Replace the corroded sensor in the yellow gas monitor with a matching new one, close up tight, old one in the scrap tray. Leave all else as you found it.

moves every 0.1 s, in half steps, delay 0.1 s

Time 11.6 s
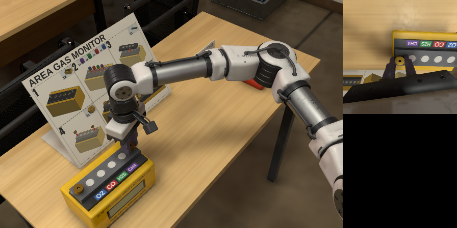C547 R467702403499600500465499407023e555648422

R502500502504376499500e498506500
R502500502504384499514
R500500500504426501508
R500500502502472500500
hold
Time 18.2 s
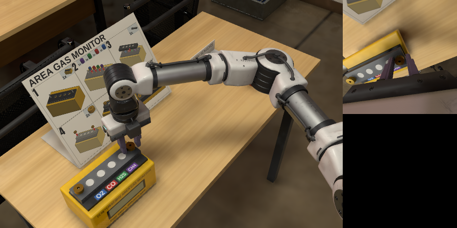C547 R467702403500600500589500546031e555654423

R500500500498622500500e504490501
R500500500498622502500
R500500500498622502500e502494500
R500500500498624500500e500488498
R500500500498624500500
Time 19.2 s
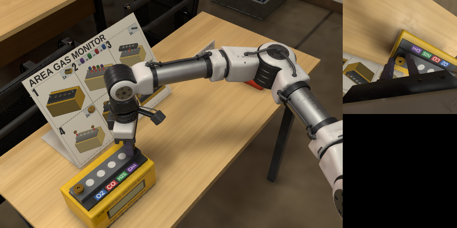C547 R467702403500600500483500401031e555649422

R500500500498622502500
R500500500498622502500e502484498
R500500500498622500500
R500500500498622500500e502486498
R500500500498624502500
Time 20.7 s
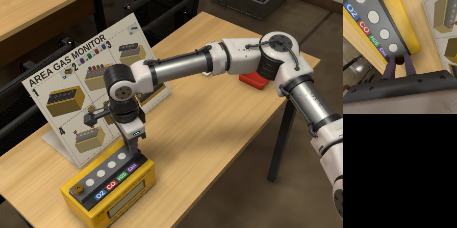C547 R467702403500600500449500586023e556641421

R498500500500450500500e500502500
R498500500502406500500
R500500500502382500500e498512502
R500500500502376500500
R500500500502376500500e498512502
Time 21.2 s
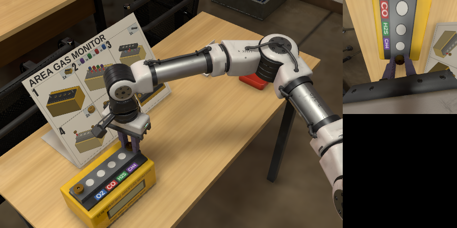C547 R467702403500600500406500535023e556643421

R500500500502376500500
R500500500502378500500e500512502
R500500500502378500500
R500500500502378500500e502512502
R502500500504376501500
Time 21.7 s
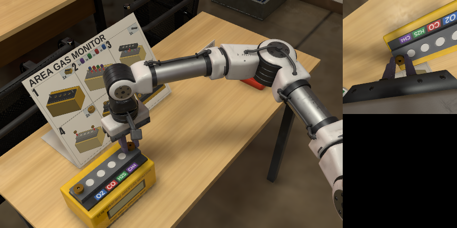C547 R467702403500600500427500432023e555647422

R502500500504376501500e504510503
R502500500502378500500
R502500500502378498500e498506500
R502500500504376499500
R502500502504376499500e500502500
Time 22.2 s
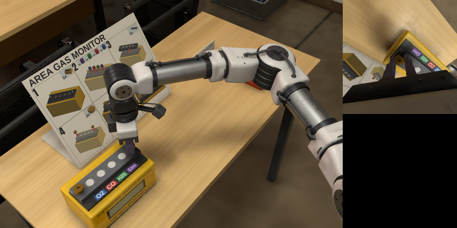C547 R467702403500600499528499404023e555650422

R502500502504378501500
R502500502504378501500e498502500
R502500502504378501500
R502500502504378501500e498502500
R502500502504378501500
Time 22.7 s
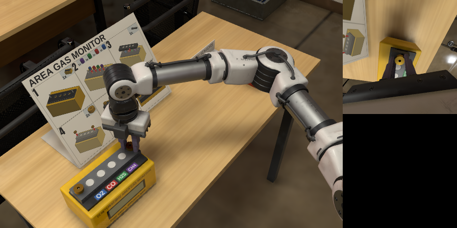C547 R467702402500600499598500482023e555652422

R502500502504376501500e500502500
R500500502502376500500
R500500502502378500500e500502500
R500500502502378500500
R500500502504376501500e500502500
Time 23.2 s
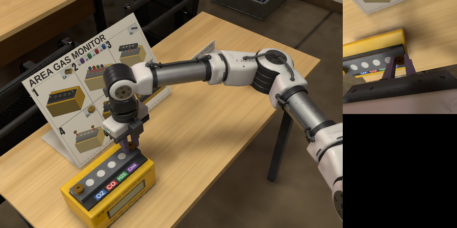C547 R467701403500600499560500580023e555654422

R500500502504384501514
R500500502502426500508
hold
hold
hold
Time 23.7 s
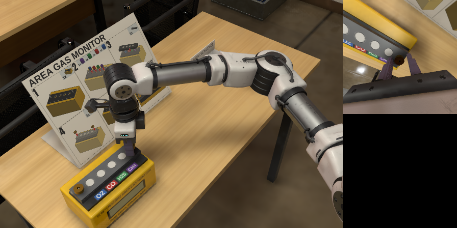C547 R467701403500600500498500600037e555655422

R500500500500500500500
hold
hold
R500500500500548500500
R500500500500598500500e504496501
R500500500498622502500
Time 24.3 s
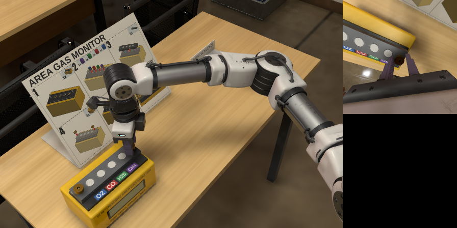C547 R467701403500600500520500598031e555655422

R500500500498622502500e502492500
R500502500498622500500
R500500500498624500500e500492500
R500500500498624500500
R500500500498622500500e498488498
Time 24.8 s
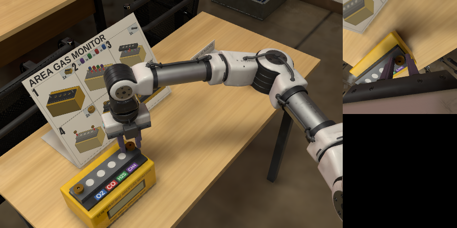C547 R467701403500600500597500525031e555654423

R500502498498622500500
R500498500498624500500e504492501
R500498500498624502500
R500500500498622500500e504490501
R500502500498622500500
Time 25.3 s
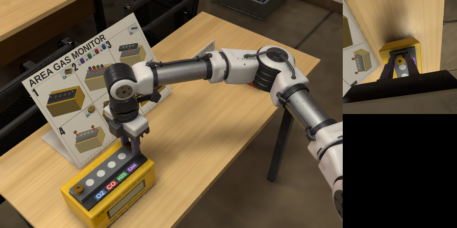C547 R467702403499600500566500425031e555652423

R498498500498622500500e500488498
R500500500498624500500
R500500500498624500500e502484498
R500500500498622500500
R500500500498622500500e502486498
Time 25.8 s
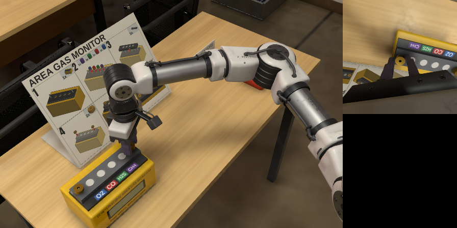C547 R467702403500600500462500407031e555649422

R500500500498622502500
R500500500500622502500e502484498
R500500500498622500500
R500500500498624500500e499480496
R500500500498624502500
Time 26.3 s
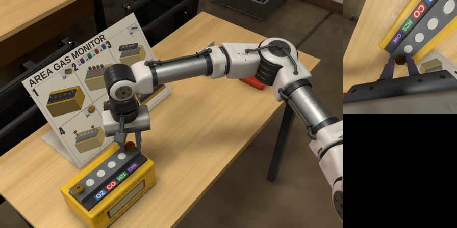C547 R467702403500600500400500492031e556646422

R500498500498622502500
R500498500498622500500e499482496
R500500500498616500481
R498500500500574500500
R500500500500528500500
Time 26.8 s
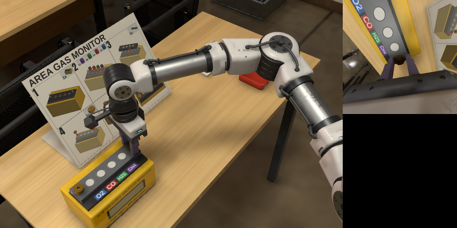C547 R467702403500600500444500583031e556641421

R500500500
hold
hold
R500500500500492502500
R500500500500452500500e504506503
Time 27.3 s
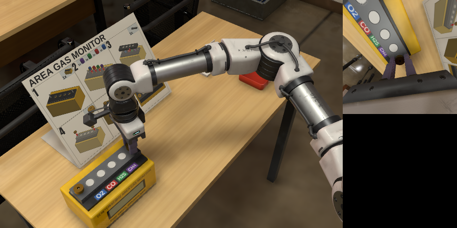C547 R467702403500600500448500585023e556641421

R500500502502406500500
R500500502502382500500e498512502
R500500502502378500500
R500500502504378501500e500510502
R500500502504376501500
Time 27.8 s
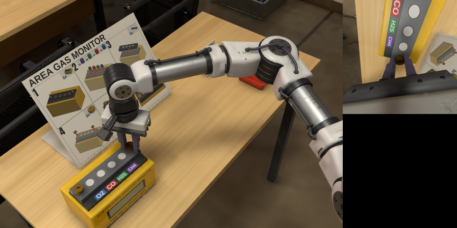C547 R467701403500600499401500514023e556644421

R500500502504376501500e500512502
R500500502502378500500
R500500502502378500500e500512502
R500500502502378500500
R500500502504376501500e500510502
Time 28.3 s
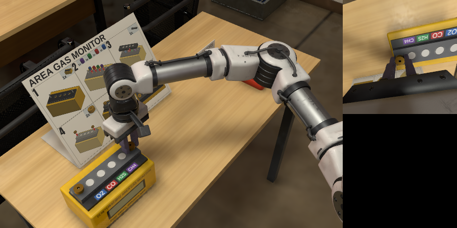C547 R467701403500600499443499418023e555648422

R500500502504376501500
R500500502504378501500e500504500
R500500502504378501500
R500500502504376501500e500504500
R500500502504376501500
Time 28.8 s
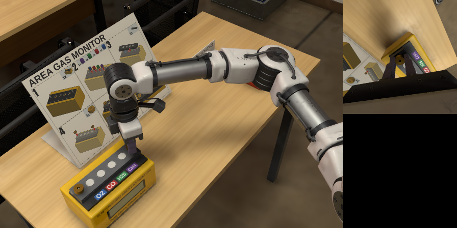C547 R467701403500600499549499413023e555651422

R500500502504378501500e498502500
R500502502504378501500
R500502502504378501500e500502500
R500502502504376501500
R500502502504376503500e504508503
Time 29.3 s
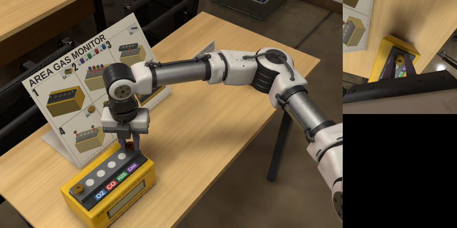C547 R467701403500600500600500504023e554653422

R500502502502378500500
R502502502502378500500e500500500
R502502500502376500500
R502502502502376500500e500502500
R502502500502386500514
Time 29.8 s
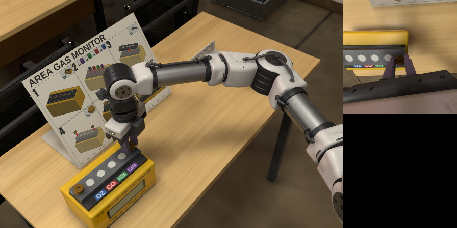C547 R467701403500600500540500591023e555655422

R502502502502426500508
hold
hold
R500500498
hold
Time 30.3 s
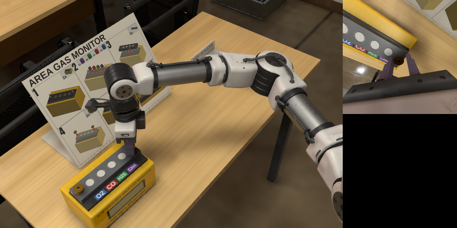C547 R467701403500600500498500600031e555656423

hold
hold
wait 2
R500500500500548500500e500494500
R500500500498598500500
R500500500498622500500e502494500
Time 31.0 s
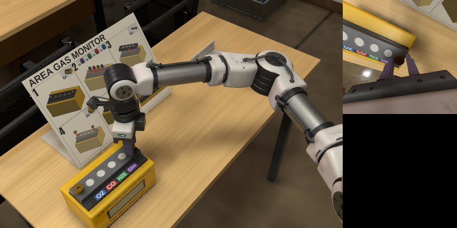C547 R467701403500600500510500599031e555655422

R500500500498622500500
R500498500500622500500e502492500
R498500500498624500500e504492501
R498500500498624502500
R500500500498622500500e502490498
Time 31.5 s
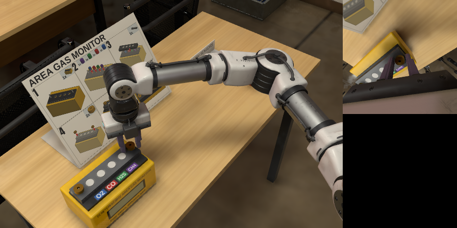C547 R467701403500600500597500525031e555654422

R500500500498622500500
R500500500498622500500e502492500
R500498500498622500500
R500500500498624500500e504492501
R500502500498624500500
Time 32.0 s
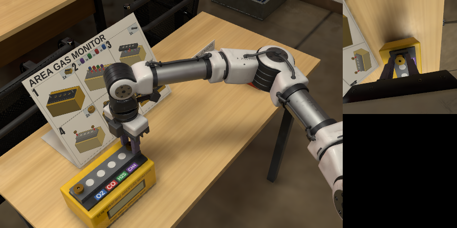C547 R467701403500600500566500425031e555652422

R500500500498622500500e502486498
R500500500498622500500
R500498500500624500500e502486498
R500500500498624502500
R500500500498622502500e500484498
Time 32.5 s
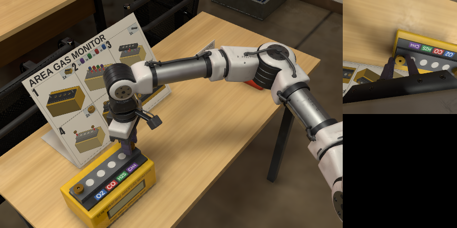C547 R467701403500600501462500407031e555649422

R500500500498622500500
R500498500498622500500e500484498
R500500500498622502500
R500500500498624502500e502484498
R500500498498624500500
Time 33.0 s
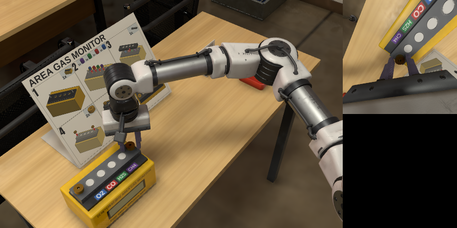C547 R467701403499600500400500492031e556646422

R500500500498622500500e501482496
R500500500498622502500
R500500500498614502481e501480496
R500500500500574500500
R500500500500530500500
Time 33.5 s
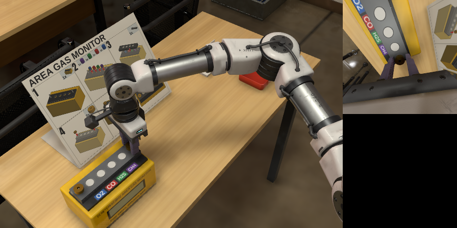C547 R467701403500600500438500578031e556642421

hold
hold
hold
R500500500500490500500
R500500500500450500500
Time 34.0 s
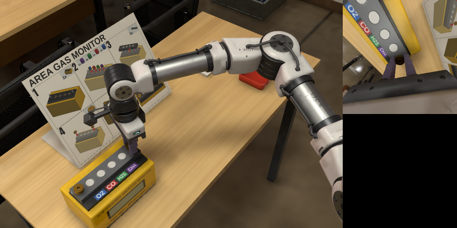C547 R467701403500600500448500585023e556641421

R500500500502406500500e497518504
R500500500502382498500
R500500500502378498500e498514502
R500500500502378500500
R500500500502378500500e500510502
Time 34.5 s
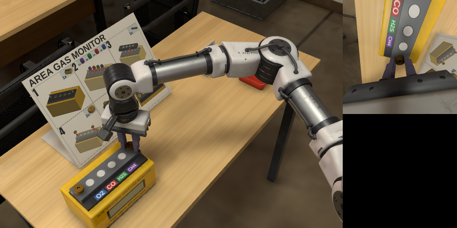C547 R467701403500600500401500514023e556645421

R500500500502376500500
R500500500502376500500e502512502
R500500500502378500500
R500500500504378501500e502510502
R502500500504376501500
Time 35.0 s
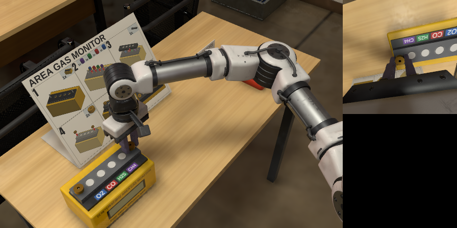C547 R467701403500600500443499418023e555648422

R502500500502376498500e498506500
R502500500502378498500
R502500500504378499500e498506500
R502500502504376501500
R502500502504376501500e498502500
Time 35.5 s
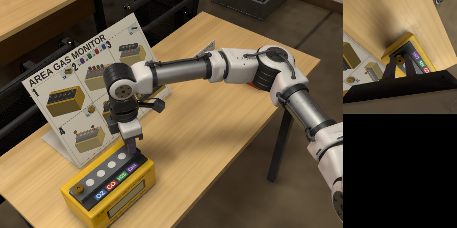C547 R467701403500600500549500413023e555651422

R502500502504378501500
R502500502504378501500e498502500
R502500502504378501500
R502500502504378501500e498504500
R500500502502376500500
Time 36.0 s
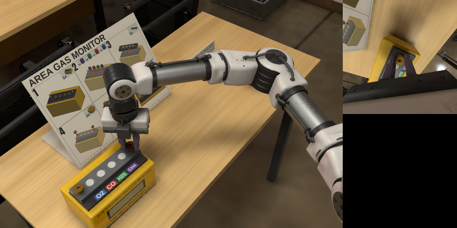C547 R467701403500600500600500504023e555653422

R502500502502376500500e504506503
R502500502502378500500
R502498502502378500500e498498500
R500498502502378500500
R500496502502386500500e502502500
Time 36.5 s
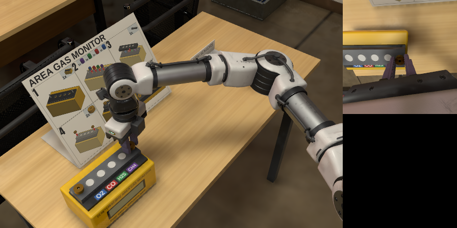C547 R467701403500600500541500591023e555655422

R500496500502426500500
R500498500502470500500
hold
hold
R500488502500512500500
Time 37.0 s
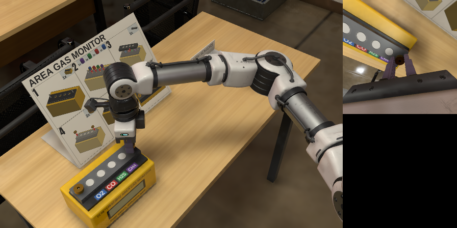C547 R467700403500600500498500600023e555655422

R498478502500528500500
R495480505498562500500e498486498
R493490505498594500500e498488498
R493496507498612500500e494490497
R491498507500616500500e496492497
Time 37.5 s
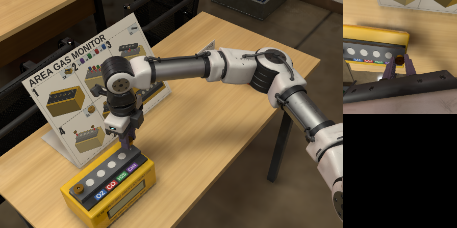C547 R466697404500600500548500588023e554653422

R491500509500616500500e496494497
R491502509498616500500e496494497
R491502509498616502500e496492497
R491500507498616502500e496492497
R493498507498616500500e496494497
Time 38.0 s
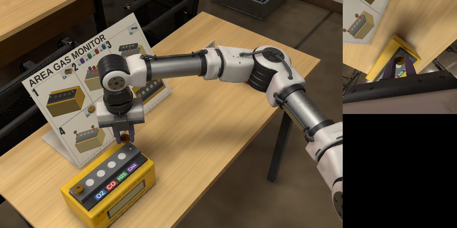C547 R464697406500600500600500503023e552651421

R493500509498616500500e496494497
R491500509498614500500e495488495
R491500509498614500500e493488495
R491500509498616500500e493490495
R491500507500616500500
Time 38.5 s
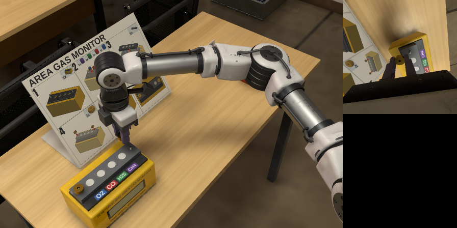C547 R461697408500600500553500415023e551648420

R493502507500616500500
R493504507498616502500e496496499
R493510509498616502500e496492497
R491518509498608502500e494496497
R493538505500574500500
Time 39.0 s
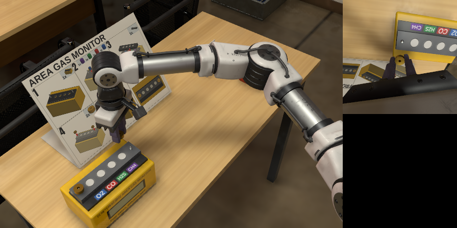C547 R459699410500600500453500412023e549647419

R497550504500536500500
R500546500
R500528500500502500515
R500512500500500500513
R500504500
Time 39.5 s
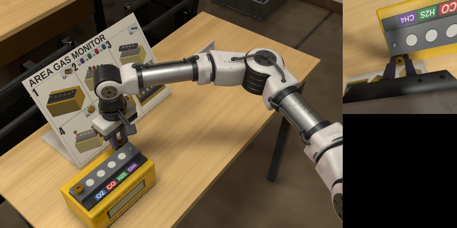C547 R459708411500600500433500426023e549651420

hold
hold
hold
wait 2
R500482500
R499466496500504500500
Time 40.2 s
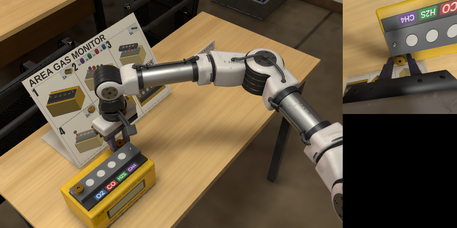C547 R459709410500600500433500426036e549652420

R487452478500528500500
R475452454498556500500e474468482
R461464425498586502500e456468473
R451482410498608500500e447478466
R446492401498618500500e438484458
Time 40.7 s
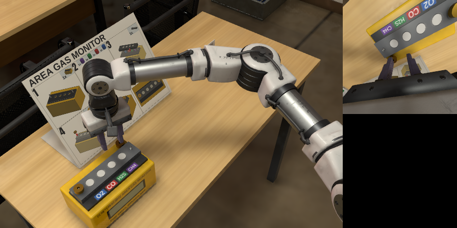C547 R455699404500600500415500447036e543645416

R446492401498620500500e438484454
R450492403498616502500e440484452
R453492410498608502500e445484451
R464494434498582500500e458488459
R476496456498554500500
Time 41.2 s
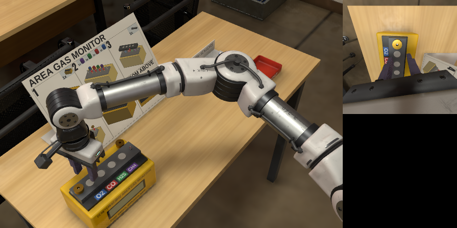C547 R441696377500600500416500554036e527641404

R489498480500526500500
hold
hold
R502500500500500502500
hold
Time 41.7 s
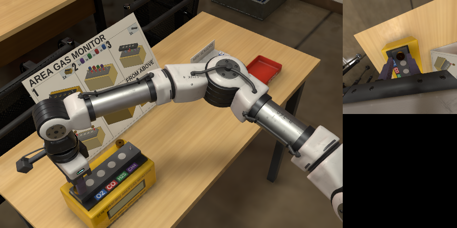C547 R438696371500600500432500573036e524640400

R500500500
hold
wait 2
R498502500
hold
hold
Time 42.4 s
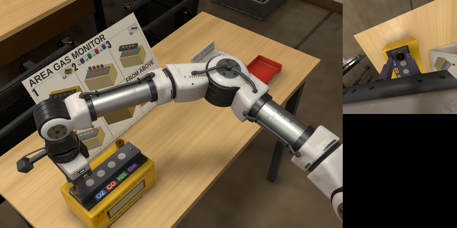C547 R438696371499600500432500573036e524640400

hold
R500510502500508500500
R499522504500516498500
R500530502
R500528500500506500476
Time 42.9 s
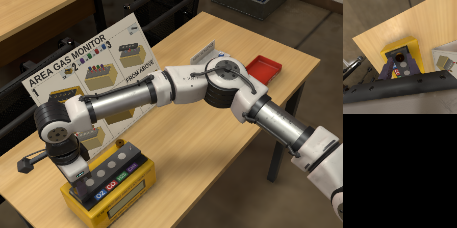C547 R438699371500600500437500578036e524641400

hold
hold
R500500500
hold
hold
R500500500500492500500
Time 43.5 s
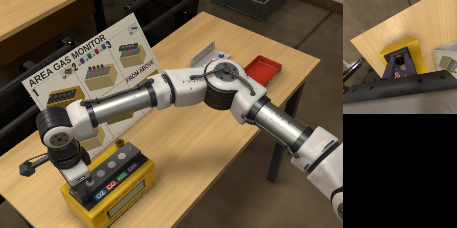C547 R438702371500600500438500579024e523643401

R500500500500450500500e500500500
R500500500500404500500
R500500500502380500500e500510502
R500500500502376500500
R500500500502376500500e500510502
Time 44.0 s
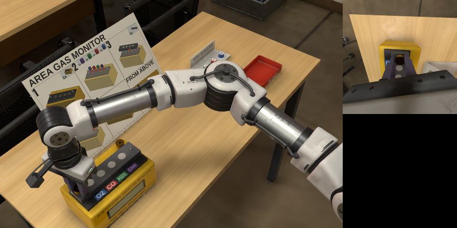C547 R438702371500600500406500533023e523645401

R500500500502376500500
R500500500502376500500e502508502
R500500500502378500500
R500502500502378500500e498506500
R498502500502376500500
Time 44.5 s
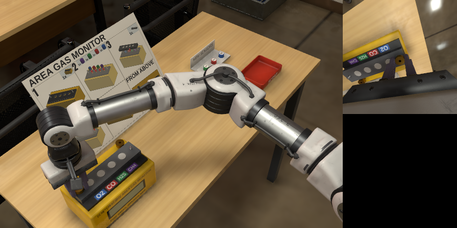C547 R438702371500600500429500430023e523648401

R498502500502376500500e500506500
R498502500502376500500
R498502500504376501500e500504500
R498502500504384503514
R498502500502424502508
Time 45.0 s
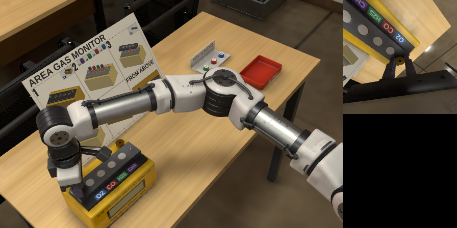C547 R438702371500600500531500405023e523650402

hold
hold
hold
hold
hold
